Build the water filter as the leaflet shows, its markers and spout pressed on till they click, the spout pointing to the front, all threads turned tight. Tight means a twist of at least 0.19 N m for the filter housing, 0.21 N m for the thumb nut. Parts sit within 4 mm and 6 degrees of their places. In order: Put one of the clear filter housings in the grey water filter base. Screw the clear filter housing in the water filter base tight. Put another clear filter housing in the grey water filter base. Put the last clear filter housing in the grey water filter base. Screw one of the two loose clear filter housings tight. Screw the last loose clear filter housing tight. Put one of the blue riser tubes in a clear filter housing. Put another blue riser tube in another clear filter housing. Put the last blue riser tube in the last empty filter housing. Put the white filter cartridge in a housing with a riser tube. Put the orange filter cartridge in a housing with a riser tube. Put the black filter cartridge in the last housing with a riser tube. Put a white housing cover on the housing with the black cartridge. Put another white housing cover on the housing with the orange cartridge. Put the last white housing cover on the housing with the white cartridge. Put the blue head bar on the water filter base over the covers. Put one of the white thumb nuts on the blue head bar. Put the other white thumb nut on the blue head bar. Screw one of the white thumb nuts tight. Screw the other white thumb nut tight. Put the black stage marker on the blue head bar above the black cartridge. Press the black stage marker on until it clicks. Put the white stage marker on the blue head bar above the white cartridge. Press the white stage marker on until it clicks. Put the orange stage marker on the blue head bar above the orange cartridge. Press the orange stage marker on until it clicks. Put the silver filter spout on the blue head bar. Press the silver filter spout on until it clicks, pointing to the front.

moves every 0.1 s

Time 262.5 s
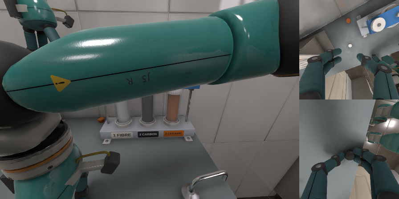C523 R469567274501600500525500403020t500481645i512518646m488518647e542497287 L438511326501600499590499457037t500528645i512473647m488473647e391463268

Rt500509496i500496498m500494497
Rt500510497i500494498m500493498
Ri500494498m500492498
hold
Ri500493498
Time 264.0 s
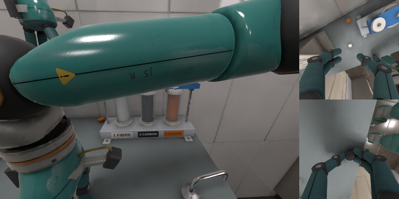C523 R470565276501600500525500403017t500483645i512517646m488517646e543496287 L438511326501600499590499457037t500528645i512473647m488473647e391463268

R513468525
R516459533
R518454538
R518453539
R519454540
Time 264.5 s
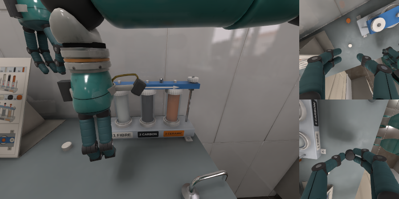C523 R479542295501600500525500403017t500483645i512517646m488517646e553482291 L438511326501600499590499457037t500528645i512473647m488473647e391463268

R519455541
R520455542
R520456542
R521459544
R521464546
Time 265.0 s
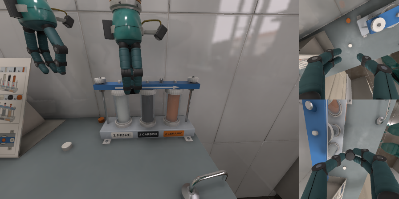C523 R490519319501600500525499403017t500483645i512517646m488517646e559468293 L438511326501600499590499457037t500528645i512473647m488473647e391463268

R521476545
R520489542
R517499534
R512504524
R506504512
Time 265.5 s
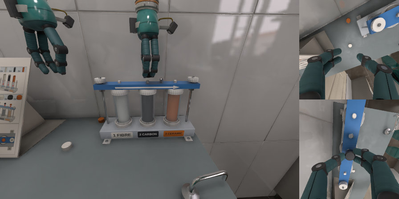C523 R498515337501600499525499403017t500483645i512517646m488517646e558465292 L438511326501600499590499457037t500528645i512473647m488473647e391463268

hold
R500500500
hold
hold
R499503501
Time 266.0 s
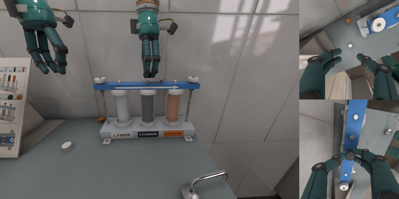C523 R498516337501600500525499403017t500483645i512517646m488517646e558465292 L438511326501600499590499457037t500528645i512473647m488473647e391463268

R498505501
R498506501
R499505500
R500505500
R501505500
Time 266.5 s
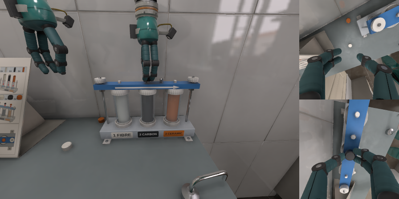C523 R498519337501600500525499403017t500483645i512517646m488517646e557466292 L438511326501600499590499457037t500528645i512473647m488473647e391463268

R501506500
R500506500
R500505501
hold
R500500500
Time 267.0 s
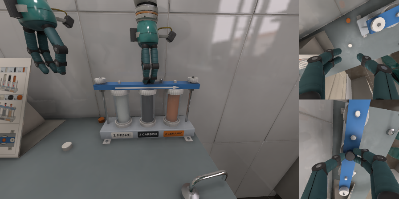C523 R498520337501600500525499403017t500483645i512517646m488517646e557467293 L438511326501600499590499457037t500528645i512473647m488473647e391463268

hold
hold
hold
hold
hold
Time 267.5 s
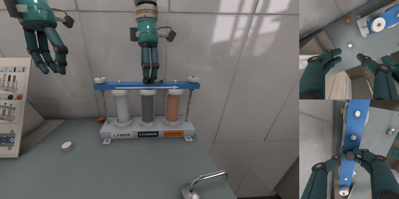C523 R498520337501600500525499403017t500483645i512517646m488517646e557467292 L438511326501600499590499457037t500528645i512473647m488473647e391463268

Rt500505498i500496499m500495499
Rt500501500i500499500m500499500
Rt500499500i500501500m500501500
Rt500497500i500503500m500503500
Rt500496500i500504500m500504500
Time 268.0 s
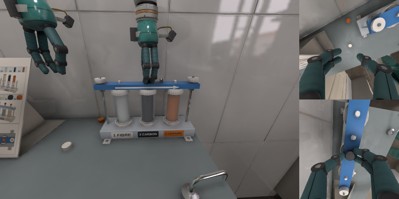C523 R498520337501600500525499403021t500481645i512519646m488520646e557467292 L438511326501600499590499457037t500528645i512473647m488473647e391463268

Ri500504500
Rt500497500
Rt500498500i500501500m500502500
R500497500
R501490499t500499500
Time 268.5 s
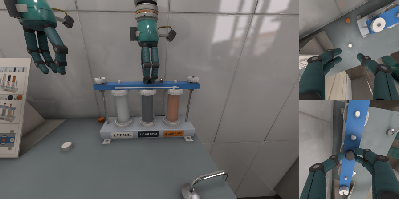C523 R498519337501600500525499403028t500477645i512522646m488523646e557467292 L438511326501600499590499457037t500528645i512473647m488473647e391463268

R501486496t500499500i500501500m500501500
R502488491499500500500t500499500
R503494487t500499500
R503500486
R503506488
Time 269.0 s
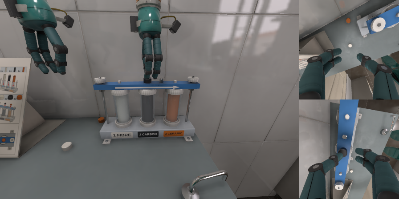C523 R499516331501600499525499403030t500476645i512523646m488523646e562465292 L438511326501600499590499457037t500528645i512473647m488473647e391463268

R501510493
R501511498
R500514499
R500516499t500500501i500500501
R501517499
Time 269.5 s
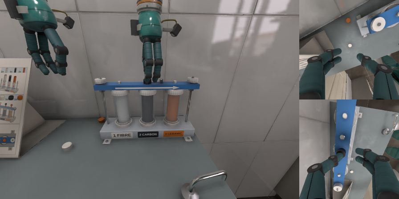C523 R499517331500600502525502403030t500477644i512523646m488523646e564466292 L438512326501600499590499457037t500528645i512473647m488473647e391464269

R501516498t500499502
R501516498t500498503
hold
hold
Rt500497504
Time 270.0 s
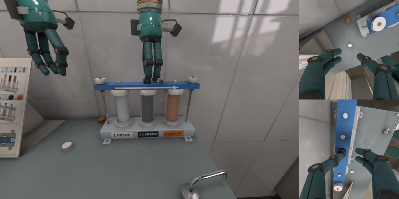C523 R499517331500600503525503403029t500477644i512523647m488523646e564466293 L438512326501600499590499457037t500528645i512473647m488473647e391464269

R501513498496500499500t500496504
R501506500498500499500
R501499501 L500502501t500501501i500499500m500499500
R501493501497500499500t500495502 L499511498
R507488499496501499500 L498525495t500501500
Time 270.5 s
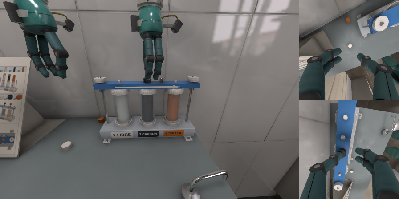C523 R500515331501600501525501403032t500474648i512523647m488523646e564465292 L437515325501600499590499457039t500529646i512473647m488473647e390464268

R518487494t500500499 L498541491i500499500m500499500
R533491488t500502498 L497553489
R546496483 L497559488
R552499482 L497559488
R553501483 L497558488
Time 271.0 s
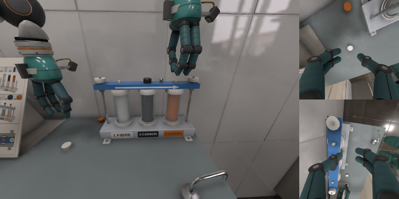C523 R521511324501600500524500403031t500475646i512523647m488523646e583463289 L436544319501600499590499457039t500529645i512472647m488472647e386477264

R547502486499499499500 L498551489
R535501491 L498538492
R521500496 L499524495
R509501499 L499512498
R502501500
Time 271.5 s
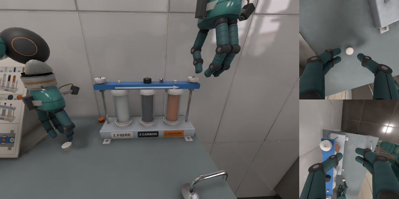C523 R535511320501600499525499403031t500475646i512523647m488523646e598463283 L435558316501600499590499457039t500529645i512472647m488472647e385485262

hold
hold
hold
hold
R500501501
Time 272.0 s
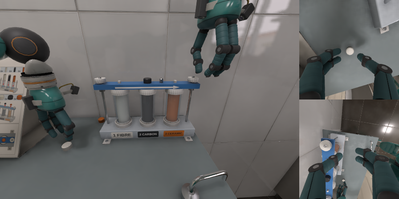C523 R535511320502600499525499403031t500475646i512523647m488523646e598463283 L435558316501600499590499457039t500529645i512472647m488472647e385485262

hold
hold
R500501500 L501510498500500501500
L501519496
L501523496
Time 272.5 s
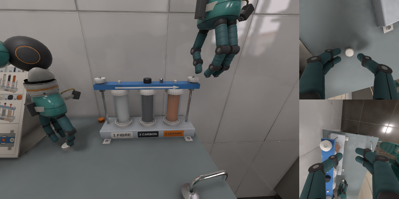C523 R535511321502600499525499403031t500475646i512523647m488523646e598464283 L435563315500600500590500457039t500529645i512472647m488472647e385487262

L500521499
L501514499
hold
hold
Lt500496500i500505500m500504500
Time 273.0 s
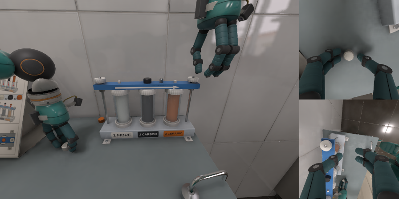C523 R535511320502600499525499403031t500475646i512523647m488523646e598464283 L436568314500600500590500457039t500529645i512472647m488472647e386490262

L499501500t500488500i500512500m500512500
Li500512500m500512500
Lt500494500i500504500m500505500
Lt500496499i500504499m500504499
Lt500494498i500506498m500505498
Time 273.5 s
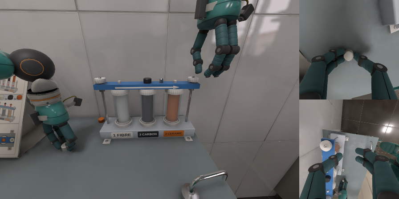C523 R535511321502600499525499403031t500475646i512523647m488523646e598464283 L436568315500600500590500457020t500519645i512481647m488482647e386490262

Lt500490496i500509497m500508497
hold
Lt500490496i500509497m500507498
Lt500491497
hold
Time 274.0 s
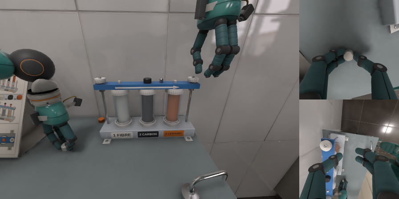C523 R535511320502600499525499403031t500475646i512523647m488523646e598464283 L436568314500600500590500457017t500518645i512483646m488484646e386490262

L500498500
L500488500
L501475501
L502458501
L505446502
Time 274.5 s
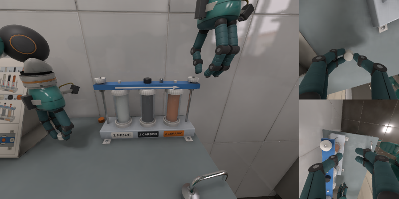C523 R535511320502600499525499403031t500475646i512523647m488523646e598464283 L436554315500600500590500457017t500518645i512483646m488484646e385484262

L511440505500502500500
L519440509499504500500
L525443513499505501500
L529445515500506501500e525473522
L534447517500507500500
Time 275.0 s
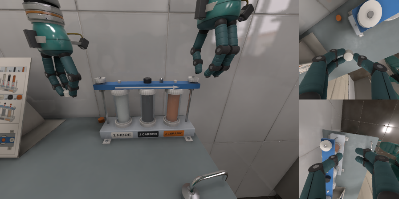C523 R535511321502600499525498403031t500475646i512523647m488523646e598463283 L448522321499600500586501449017t500518645i512483646m488484646e392470270

L537453519499509500500
L542464522500512500500
L546478524500513500500
L546496524500512500500
L541509522501511500500
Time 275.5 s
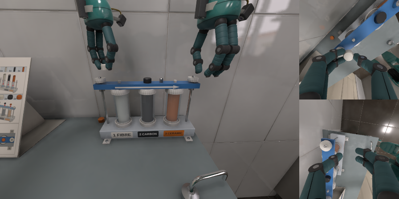C523 R535511321502600499525498403031t500475646i512523647m488523646e598463283 L471510333499600499573500432017t500518645i512483646m488484646e416463282

L527516514501507499500
L511515506501503499500
L502511502
hold
hold
